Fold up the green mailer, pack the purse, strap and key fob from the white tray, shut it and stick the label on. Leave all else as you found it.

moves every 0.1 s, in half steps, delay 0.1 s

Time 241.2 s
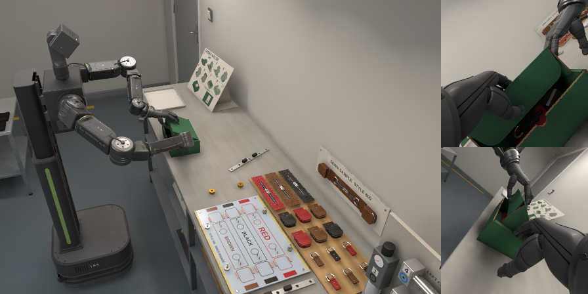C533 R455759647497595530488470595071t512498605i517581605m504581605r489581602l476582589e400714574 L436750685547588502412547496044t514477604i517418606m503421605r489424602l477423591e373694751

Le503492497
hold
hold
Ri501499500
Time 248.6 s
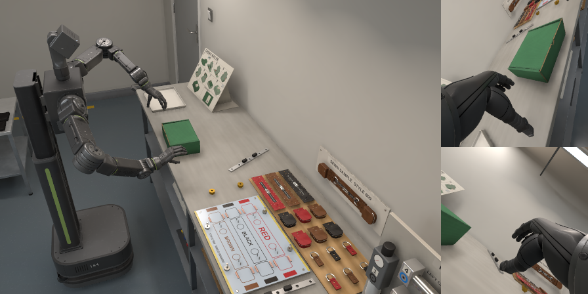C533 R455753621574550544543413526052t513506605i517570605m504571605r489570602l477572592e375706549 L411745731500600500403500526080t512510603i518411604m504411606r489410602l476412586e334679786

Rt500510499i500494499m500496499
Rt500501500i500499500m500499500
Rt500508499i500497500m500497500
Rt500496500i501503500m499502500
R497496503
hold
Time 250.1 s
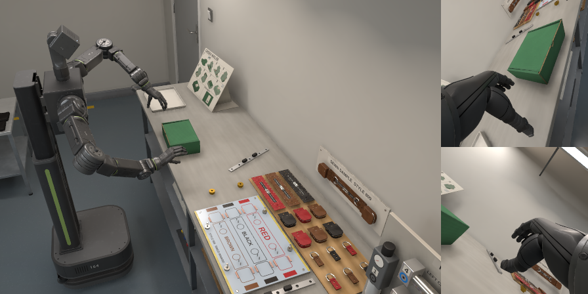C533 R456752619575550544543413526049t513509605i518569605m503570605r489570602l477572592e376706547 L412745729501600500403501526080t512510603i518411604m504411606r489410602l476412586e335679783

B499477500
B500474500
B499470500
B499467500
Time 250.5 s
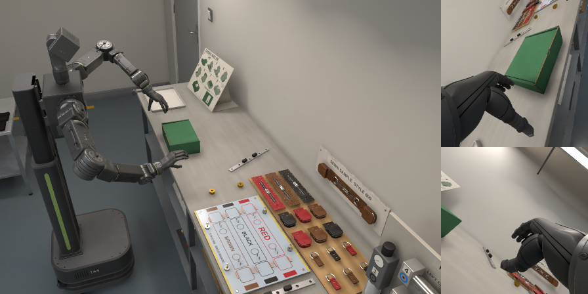C533 R459752609575550544543413525049t513509605i518569605m503570605r489570602l477572592e379706538 L415745720501600500403501526080t512510603i518411604m504411606r489410602l476412586e338679774

B499463500
B499460500
B499457501
B499454501
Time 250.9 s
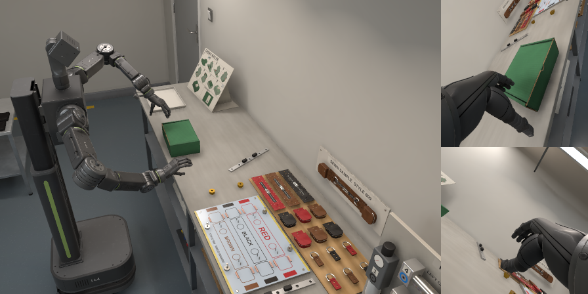C533 R463752595575550544543413526049t513509605i518569605m503570605r489570602l477572592e384706523 L419745705501600500403501526080t512510603i518411604m504411606r489410602l476412586e343679759

B499451500
B499449500
B499446500
B498443500
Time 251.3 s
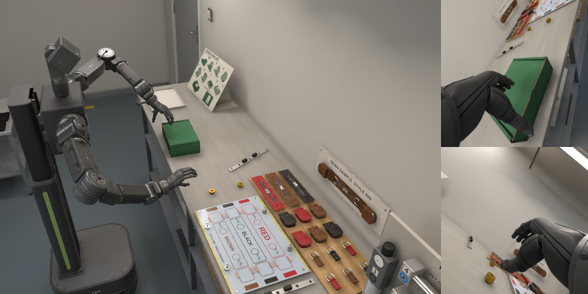C533 R470752575574550544543413526049t513509605i518569605m503570605r489570602l477572592e390706503 L426745685500600500403501526080t512510603i518411604m504411606r489410602l476412586e349679739

B498441500
B498439500
B499437500
B499435500
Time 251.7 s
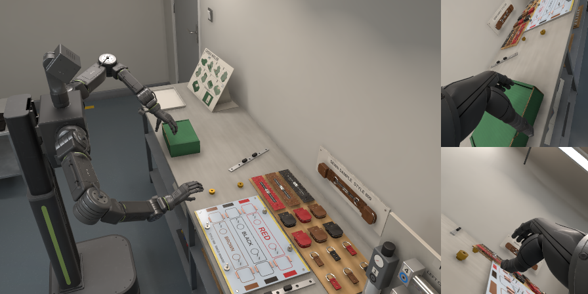C533 R478752551574550544543413526049t513509605i518569605m503570605r489570602l477572592e398706479 L433745661501600500403501526080t512510603i518411604m504411606r489410602l476412586e357679715

B498433501
B498432501
B498431500
B498430500
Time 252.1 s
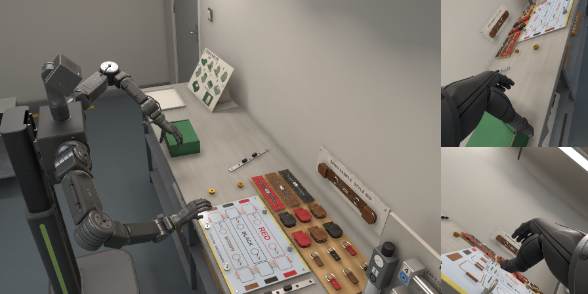C533 R487752524574550545543413526049t513509605i518569605m503570605r489570602l477572592e407706452 L442745634500600500403500525080t512510603i518411604m504411606r489410602l476412586e366679688

B498429500
B498429500
B498428500
B498428501
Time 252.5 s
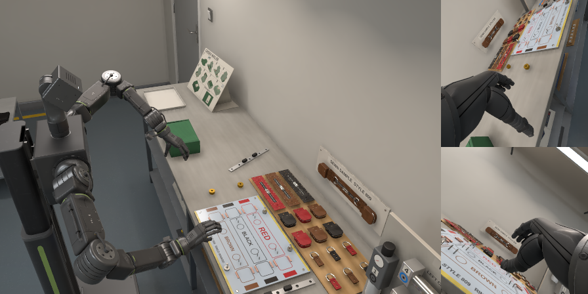C533 R496752495574550545543413526049t513509605i518569605m503570605r489570602l477572592e417706423 L452745605500600500403501525080t512510603i518411604m504411606r489410602l476412586e375679659

B499428501
B499428500
B498428500
B498429500
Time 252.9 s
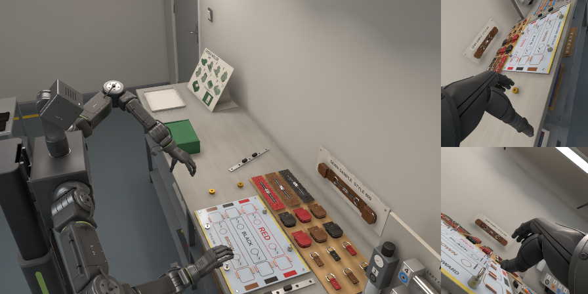C533 R506752465574550545543413526049t513509605i518569605m503570605r489570602l477572592e427706393 L462745576500600500403501525080t512510603i518411604m504411606r489410602l476412586e385679629

B498430500
B498431500
B498432500
B498434500
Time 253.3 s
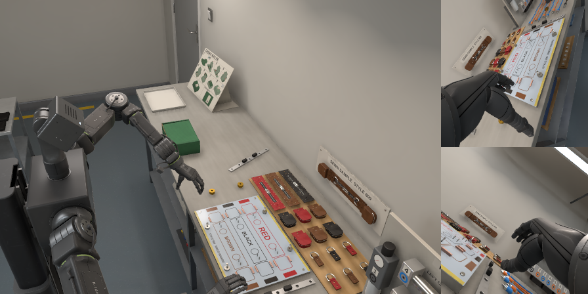C533 R516752436574550545543413526049t513509605i518569605m503570605r489570602l477572592e436706364 L471745547500600500403500525080t512510603i518411604m504411606r489410602l476412586e394679601

B498436500
B499437501
B499439501
B498441500
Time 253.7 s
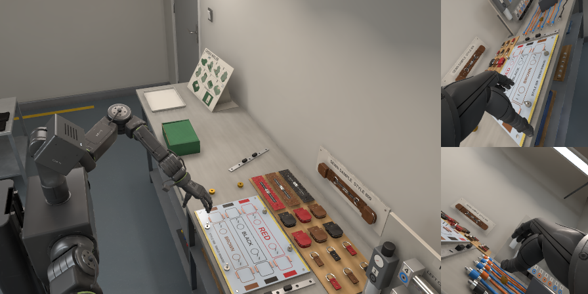C533 R525752410574550545543413526049t513509605i518569605m503570605r489570602l477572592e445706338 L480745520500600500403501525080t512510603i518411604m504411606r489410602l476412586e403679574

B498443500
B499445500
B499448500
B499451500
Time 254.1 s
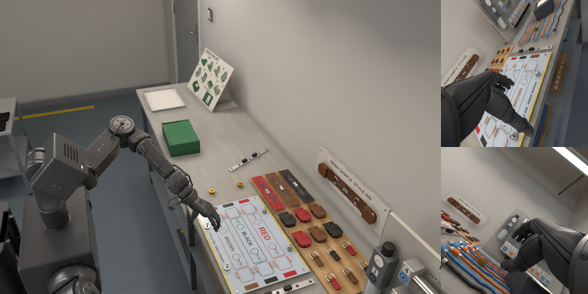C533 R532752386574550545543413526049t513509605i518569605m503570605r489570602l477572592e453706314 L488745497500600500403501525080t512510603i518411604m504411606r489410602l476412586e411679550

B499454500
B499457500
B499460500
B499464501
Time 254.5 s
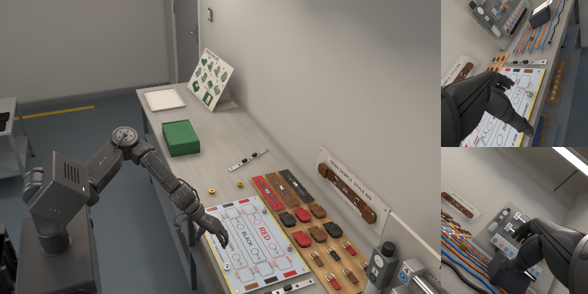C533 R539752367574550545543413526049t513509605i518569605m503570605r489570602l477572592e459706295 L494745477500600500403500525080t512510603i518411604m504411606r489410602l476412586e417679531

B499467500
B499470500
B499474500
B499477500
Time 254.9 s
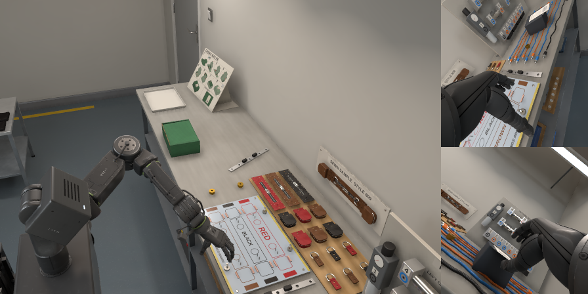C533 R544752353574550545543413526049t513509605i518569605m503570605r489570602l477572592e464706281 L499745464500600500403500525080t512510603i518411604m504411606r489410602l476412586e421679517

B500481500
B500485500
B500489500
B500492500
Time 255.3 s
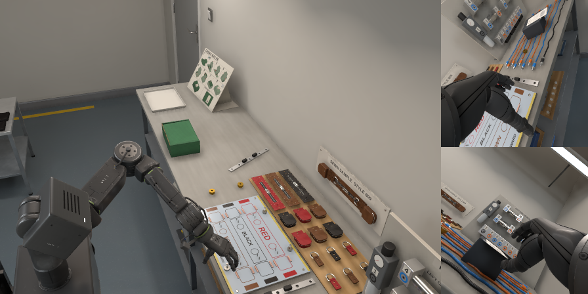C533 R546752345574550545543413526049t513509605i518569605m503570605r489570602l477572592e467706273 L501745455500600500403500525080t512510603i518411604m504411606r489410602l476412586e424679509

hold
hold
hold
R513504517t500503500i500497500m500497500r500497500l500497500
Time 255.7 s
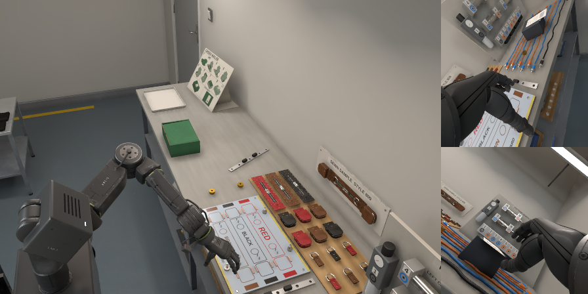C533 R547752344574550545543413526049t513509605i518569605m503570605r489570602l477572592e467706271 L502745454500600500403500525080t512510603i518411604m504411606r489410602l476412586e425679508

R530512530t500504500i500498500m500499500r500494500l500494500
R543516541500498500500t501510499i499495500m500498500
R545518546t500504500i500496500m500496500
R543516545t500504500i500495500r500496500l500496500
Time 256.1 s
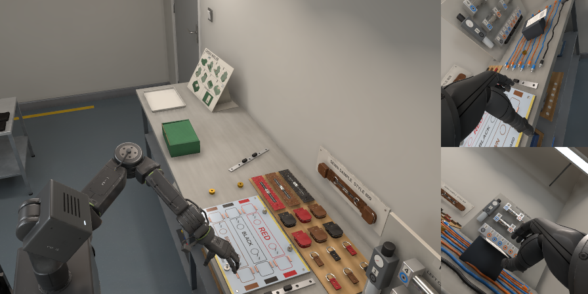C533 R551754347574550545543413526043t513513604i518567605m503569605r489566602l477567592e470710274 L502745454500600500403501525080t512510603i518411604m504411606r489410602l476412586e425679508

R540514542500498500500t499503500i500495500m500495500r500496500l500496500
R538510535m500496500r500496500
R535506527t500503500i500496500m500496500r500497500l500497500
R532502524m500496500
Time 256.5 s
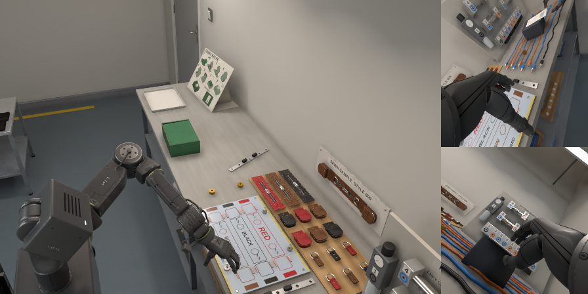C533 R558757354573550546542413526032t512518604i518561605m503563605r489561602l477563592e475717279 L502745454500600500403501525080t512510603i518411604m504411606r489410602l476412586e425679508

R529500521t500503500i500499500m501500500l500499500
R521500514t500501500m500499500
Rt500503499i500499500
R503498503t501509498i500495499m500497499
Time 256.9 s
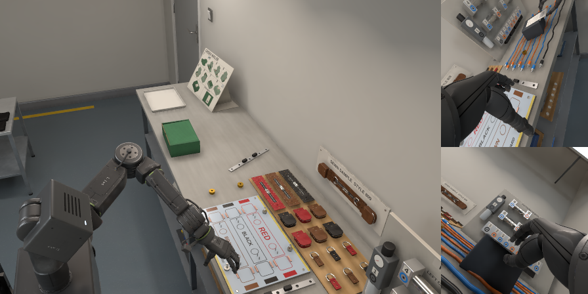C533 R563757358573550546542413526027t513520604i518559605m504561605r489559602l477561592e477720283 L502745454500600500403501525080t512510603i518411604m504411606r489410602l476412586e425679508

Rt500502500i500497500m500496500r500497500l500497500
Rt500501501i500497501r500495500l500495500
Rt499500501i500498501m500497501r500495500l500495500
Rt500502501i500496501m500496501r500495500l500495500
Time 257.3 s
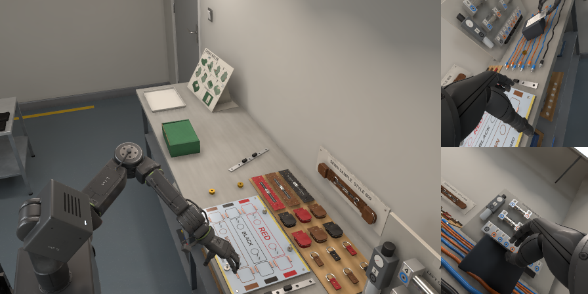C533 R564757358573550546542413526020t513524604i518556605m503557605r489557602l477559592e478721283 L502745454500600500403501525080t512510603i518411604m504411606r489410602l476412586e425679508

Rt500503500i500494500m500496500r500495500l500495500
Rt500504500i500494500m500495500r500495500l500495500
Rt500505500i500493500m500494500r500495500l500495500
Ri500493500r500495500l500495500
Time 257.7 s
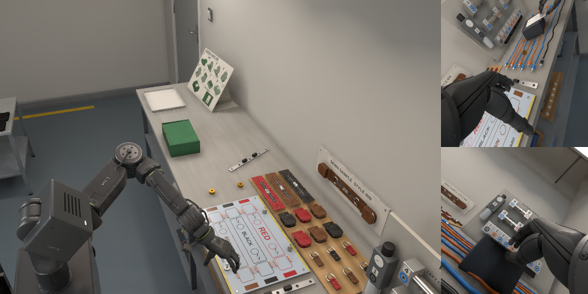C533 R564757358573550546542413526013t513527604i518550606m503553605r489551602l477552592e478721283 L502745454500600500403501525080t512510603i518411604m504411606r489410602l476412586e425679508

Rt500504500i500493499m500495500r500495500l500495500
Rt500505500i500495499m500494500r500495500l500495500
Rt500505500m500494500r500496500
Rt500503499i500496499m500499499r500495500l501495500
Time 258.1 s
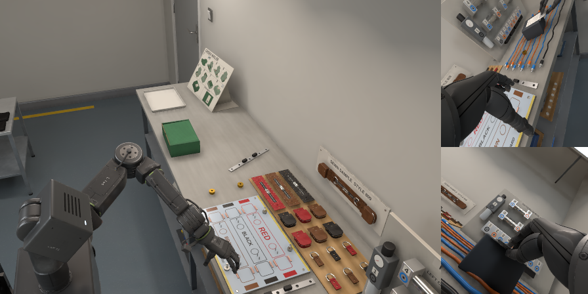C533 R564757358573550546542413526002t513531605i518544606m503547606r489545602l476546592e478721283 L502745454500600500403501525080t512510603i518411604m504411606r489410602l476412586e425679508

Rt501508496i499492497m500499498r500495500l501495500
Rt502515493i499488495m500497497r501497499
Rt502518493i498488495r501496498
hold
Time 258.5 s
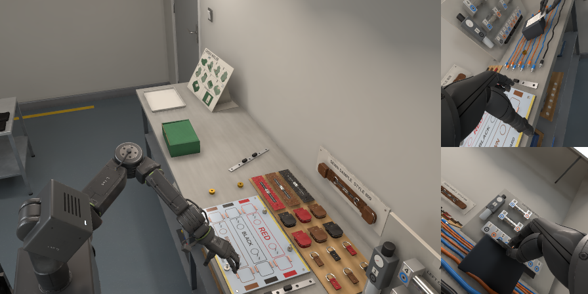C533 R564757358573550546542413526000t513532604i518543606m503544604r489542603l477541592e478721283 L502745454500600500403501525080t512510603i518411604m504411606r489410602l476412586e425679508

hold
R500486500t502515494 L500498517500504500500
R504470501i501488495 L501498532500508500500
R505458504t502516494m501497499 L503498546500510500500
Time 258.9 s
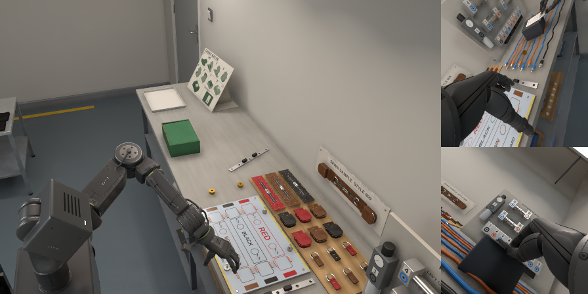C533 R564757358573550546542413527000t512534604i515543605m503544604r489542603l477540592e478721283 L502745454500600500403500526080t512510603i518411604m504411606r489410602l476412586e425679508

R508452507 L501498551500510500500
R508452507 L502498554500512500500
R512452509i502487495l500499500 L502496554500512500500
R512454509 L503496552500512500500
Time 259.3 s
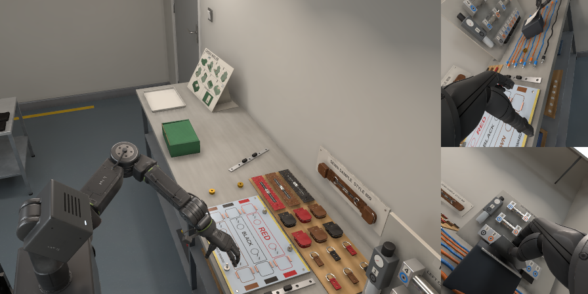C533 R565750359573550546542413526000t513535604i515543605m504543604r490539602l477540592e478718282 L503745462500600500405500531080t512510603i518411604m504411606r489410602l476412586e420679509

R512452509r500501500 L503496552500512500500
R510450508 L503498552500510500500
R508448507 L503498552500512500500
R505448504 L503498552500512500500
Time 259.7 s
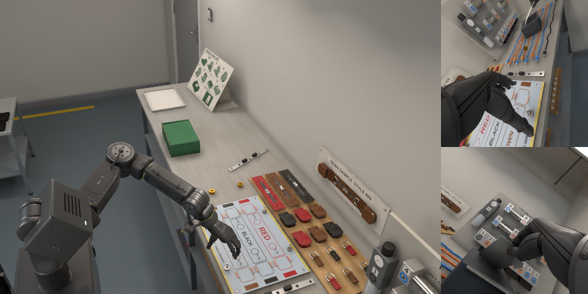C533 R568743361573550546542413527000t513535604i517542605m504544604r490540601l477539592e479716282 L503745471500600499407500538080t512510603i518411604m504411606r489410602l476412586e417681511

R501448503 L503498552501512498500e488506504
R500454500 L503496552501512498500
R497462503 L503496552500510500500
R491476514e508488503 L503496552500510500500
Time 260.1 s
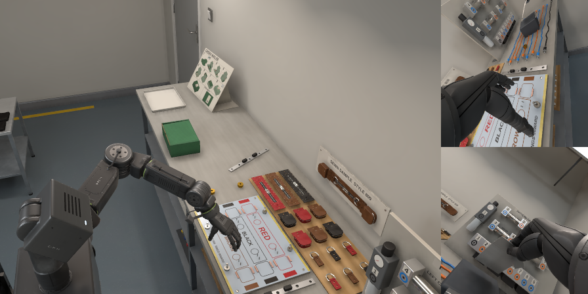C533 R569735361573550546542413526000t513535604i517542605m504544604r490540602l477539592e479713281 L504745479500600499410501544080t512510603i518411604m504411606r489410602l476412586e415682512

R485488529500502500500 L501498549502510501500
R476496549500504500500 L500498536
R471500564500506500500 L500500519500506500500
R461500586500506500500t501514494i500489496m500496498r500499500
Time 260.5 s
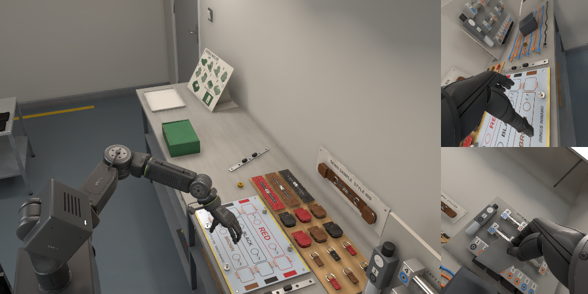C533 R567732365574550545543413526000t513535604i517542605m504544604r490540602l477539592e480712282 L505744487500600500413500549080t512510603i518411604m504411606r489410602l476412586e414684512

R455502603500506500500
R447502617500508500500e546540568 L498498499
R444502626498508499500e551544582
R440502631498508499500i499492497r500499499e551548595
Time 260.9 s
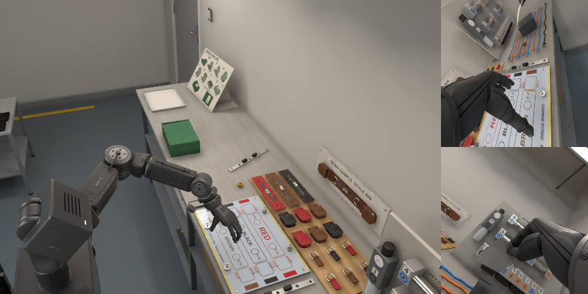C533 R561732380576550543544413524000t513534604i518541605m504544604r490540602l477539592e485717289 L505744488500600499413500550080t512510603i518411604m504411606r489410602l476412586e414684512

R439504633500508500500e547552606
R440502631500508500500e541552617
R440504631500510500500e535552627
R442502632500510500500e526550635
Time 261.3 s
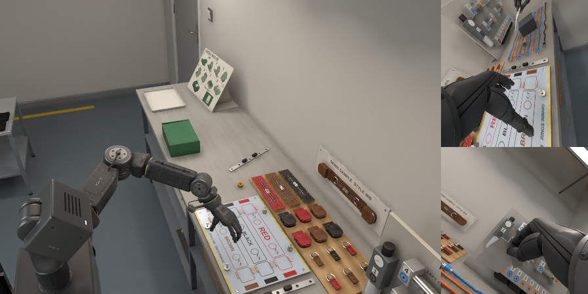C533 R551733402578550539544413522000t513534604i519541605m504544604r490539601l477539592e493725305 L505744488500600499413500550080t512510603i518411604m504411606r489410602l476412586e414685512

R442502632500508500500e511556642
R440500631500508500500e485570648
R440502631500508500500e458584651
R438502631500510500500e436586655
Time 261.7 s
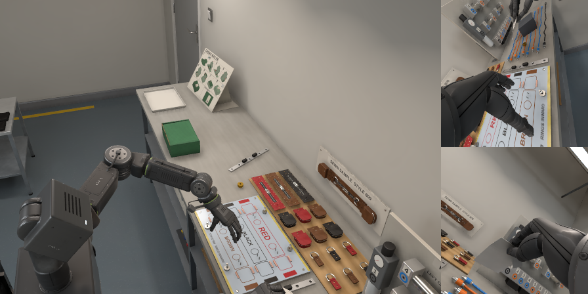C533 R543734424580550534546413520000t513534604i519541605m504544604r490539601l477539592e496735327 L505744488500600499413500550080t512510603i518411604m504411606r489410602l476412586e414685512

R443502622500510500500e431566650
R458500587e449538607
hold
R491500514
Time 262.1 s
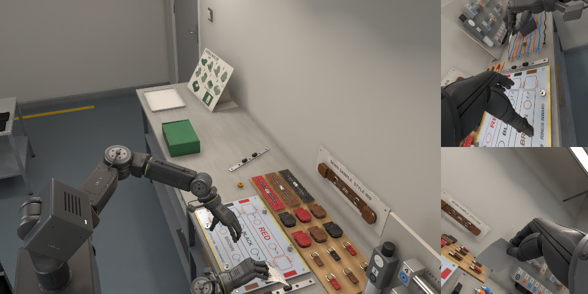C533 R534734444581550530547414518000t513534604i519541605m504544604r490539601l477539592e486746351 L505744489500600499413500550080t512510603i518411604m504411606r489410602l476412586e414684512

hold
hold
hold
hold
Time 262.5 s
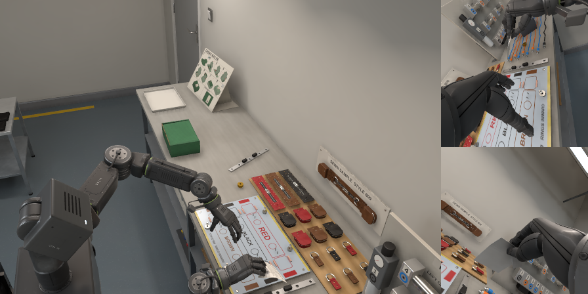C533 R533734446581550530547413518000t513534604i519541605m504544604r490539601l477539592e485747353 L505744488500600499413500550080t512510603i518411604m504411606r489410602l476412586e414684512

hold
R500498494 L499498496
Rm500495497 L500498494
hold
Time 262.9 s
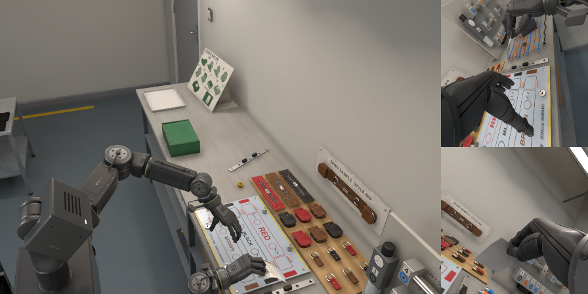C533 R533734446581550530547413518000t513534604i519541605m504544604r490539601l477539592e485747353 L505744488500600499413500550080t512510603i518411604m504411606r489410602l476412586e414684512

hold
hold
hold
B500502500
B500505500
